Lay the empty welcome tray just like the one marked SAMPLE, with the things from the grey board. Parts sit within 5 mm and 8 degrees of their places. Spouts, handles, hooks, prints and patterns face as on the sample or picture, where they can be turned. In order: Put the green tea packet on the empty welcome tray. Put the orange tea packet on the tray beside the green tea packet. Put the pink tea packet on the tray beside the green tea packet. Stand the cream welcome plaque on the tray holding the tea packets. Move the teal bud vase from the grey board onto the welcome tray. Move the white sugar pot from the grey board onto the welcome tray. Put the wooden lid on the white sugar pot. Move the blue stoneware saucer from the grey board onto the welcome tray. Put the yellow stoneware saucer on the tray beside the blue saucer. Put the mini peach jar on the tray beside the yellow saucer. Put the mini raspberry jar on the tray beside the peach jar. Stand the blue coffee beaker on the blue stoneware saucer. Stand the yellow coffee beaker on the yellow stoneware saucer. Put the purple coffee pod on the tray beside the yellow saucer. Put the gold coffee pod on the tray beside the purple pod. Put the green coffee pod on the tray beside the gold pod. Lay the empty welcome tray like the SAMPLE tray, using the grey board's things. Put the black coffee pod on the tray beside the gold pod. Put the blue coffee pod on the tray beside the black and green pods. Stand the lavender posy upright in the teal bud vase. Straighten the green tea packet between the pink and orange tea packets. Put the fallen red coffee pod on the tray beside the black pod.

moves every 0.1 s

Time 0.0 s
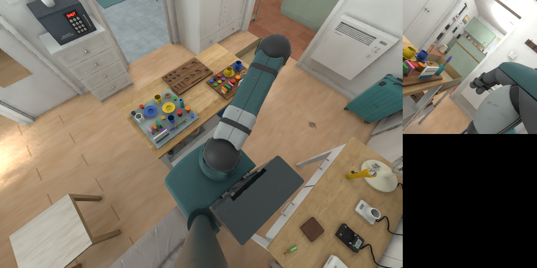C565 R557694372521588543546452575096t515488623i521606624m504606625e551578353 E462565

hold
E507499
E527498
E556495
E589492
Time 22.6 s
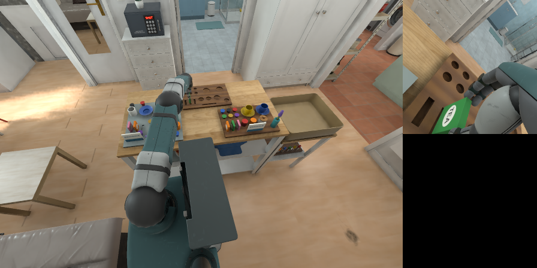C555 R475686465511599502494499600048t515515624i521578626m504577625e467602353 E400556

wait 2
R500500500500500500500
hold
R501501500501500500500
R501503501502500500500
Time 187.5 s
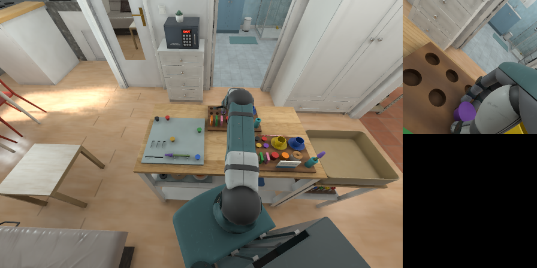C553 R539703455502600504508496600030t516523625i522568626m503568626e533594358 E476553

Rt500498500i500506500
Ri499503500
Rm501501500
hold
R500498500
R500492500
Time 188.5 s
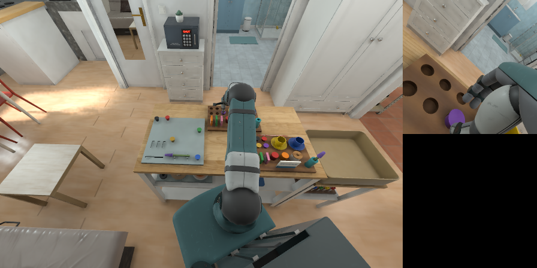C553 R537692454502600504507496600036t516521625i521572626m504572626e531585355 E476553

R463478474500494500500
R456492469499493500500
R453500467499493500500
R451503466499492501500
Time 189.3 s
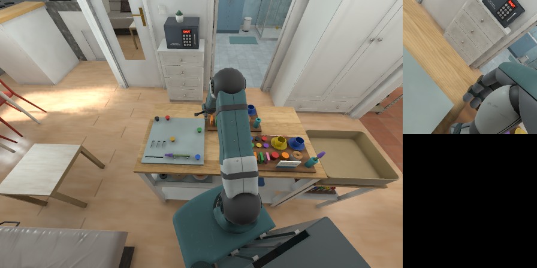C553 R501688428501600504486496599037t516521625i521573626m504573626e515567345 E476553

R451504467500491501500
R450504466500490501500
R450503466499490500500
R450503466499489500500
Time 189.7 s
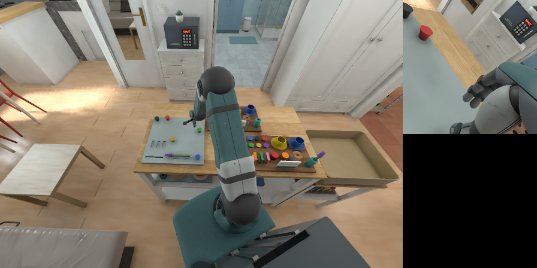C553 R482689415500600504472496596037t516521625i521573626m504573626e506563341 E476553

R451504466500489501500
R450504465500489501500
R451503466499489501500
R453503468499489500500
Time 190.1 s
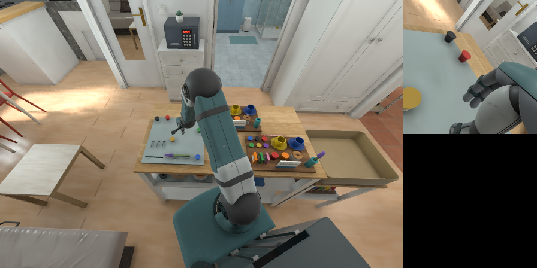C553 R463691401499600504458496591037t516521625i521573626m504573626e497562336 E476553

R458504470500490501500
R470508479500493501500
R482511488
R492509495
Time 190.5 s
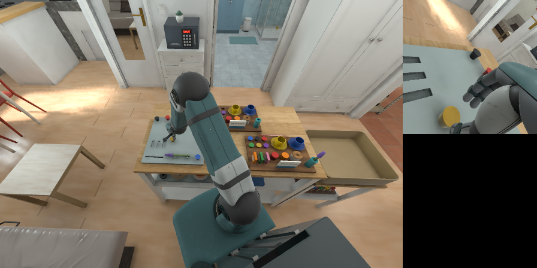C553 R450694393498600504449496586037t516521625i521573626m504573626e490564334 E476553

hold
R499500499500500500500
hold
R500501500
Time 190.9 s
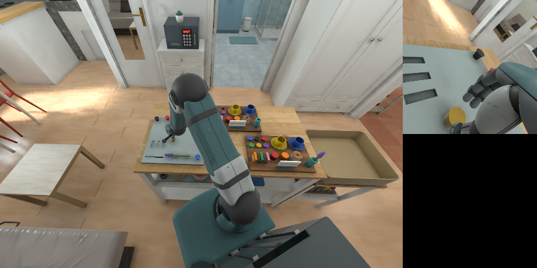C553 R449695392498600503449496586037t516521625i521573626m504573626e489564334 E476553

R500506500
R500512500
R500515500
R500515500
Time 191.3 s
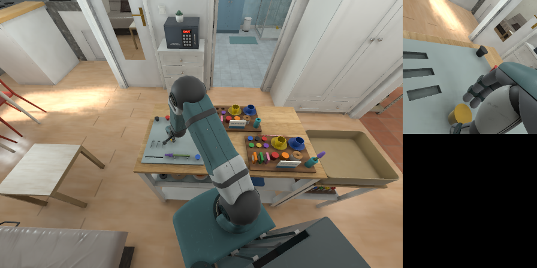C553 R449700392498600503449496586037t516521625i521573626m504573626e488567336 E476553

R501509500
R501504500
R500500500
Rt500506500i500492500m500494500
hold
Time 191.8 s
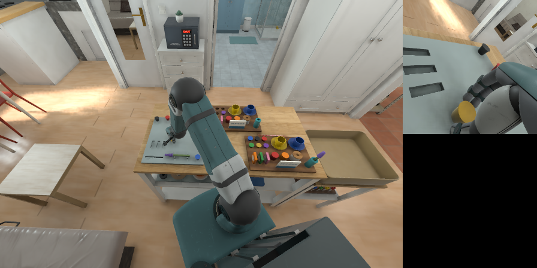C553 R449701392498600503449496586035t516522625i521572626m504572626e487569337 E476553

Ri500492500m500494500
Rt499505499i500492499m500494499
Rt499505500i500492500m500494500
Rt499500500i500497499m500497500
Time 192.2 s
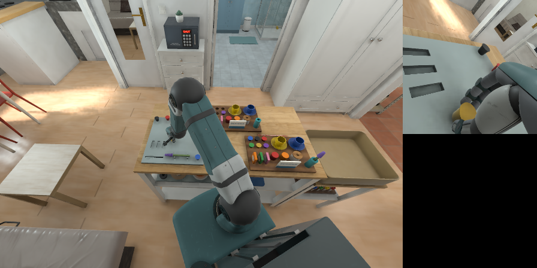C553 R449701392498600503449496586023t515526625i521563626m504565626e487569337 E476553

Rt501504499i500496498m500500499
Ri500497498m500500499
Rt501506498
Rt501505499i500498500
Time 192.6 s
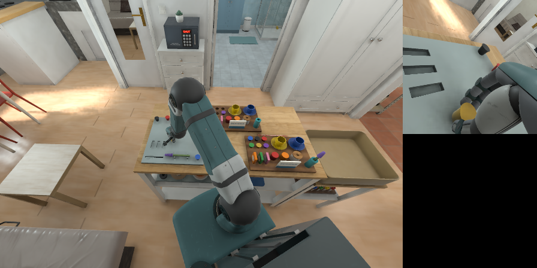C553 R449701392498600503449496586022t515526624i521562625m504565625e487569337 E476553

hold
hold
R500493500
R501484501
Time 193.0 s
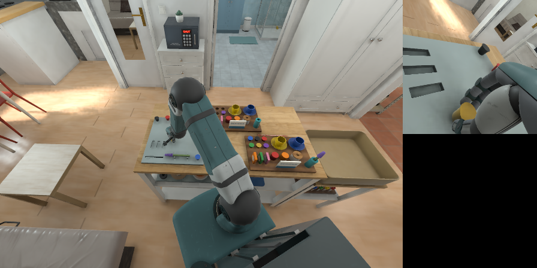C553 R449701392498600503449496586022t515527624i521563626m504565625e487569337 E476553

R507473506500501500500
R515468511500503500500
R527474522500506500500
R537484530500509499500
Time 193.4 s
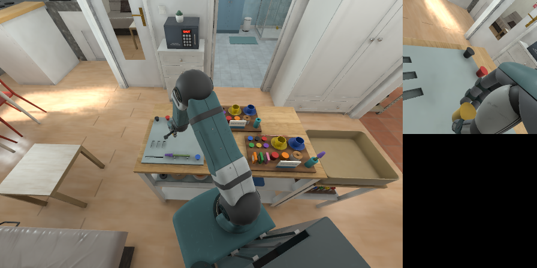C553 R453690395498600504451496587022t515527624i521563626m504565625e493561334 E476553

R542493535500510499500
R544496537500510499500
R545497536501510499500
R546497536501510499500
